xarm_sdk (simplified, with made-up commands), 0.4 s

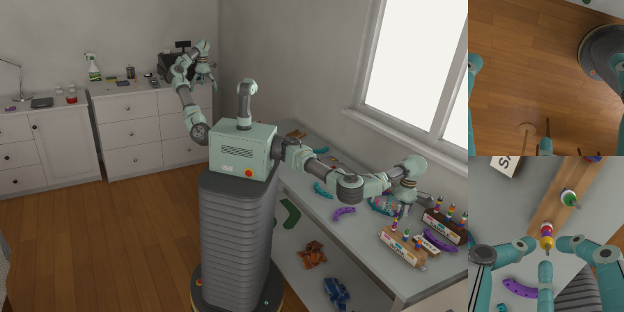R -30 -701 150, 0 0 -100, -70 72 0, 27, tips 0 -21 147, 18 11 147, -19 10 147. L 497 414 399, 0 0 -100, 0 -100 0, 142, tips 0 82 147, 71 -41 147, -71 -41 147. Base. Camera -1323 -428 1044, 82 29 -49, 34 -94 2
right.set_servo_cartesian([-30.2, -700.9, 149.9, 179.9, -0.1, -135.7])
right.set_gripper_position(159)
right.move_thumb(0.0, -21.2, 146.6)
right.move_index(18.4, 10.7, 146.6)
right.move_middle(-18.9, 10.1, 147.2)
left.set_servo_cartesian([497.5, 413.7, 398.8, -180.0, 0.1, 0.0])
left.set_gripper_position(850)
left.move_thumb(0.0, 82.0, 146.6)
left.move_index(71.1, -41.0, 146.5)
left.move_middle(-71.1, -41.0, 146.5)
base.move(0.0, 0.0, 0.0)

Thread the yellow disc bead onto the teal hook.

right.set_servo_cartesian([41.7, -666.0, 184.3, 180.3, 0.2, -129.7])
right.set_gripper_position(158)
right.move_thumb(0.0, -20.5, 146.7)
right.move_index(17.8, 9.9, 146.6)
right.move_middle(-19.0, 10.3, 147.2)
left.set_servo_cartesian([497.6, 414.3, 398.4, -180.0, 0.1, 0.0])
base.move(-0.1, 0.0, 0.0)
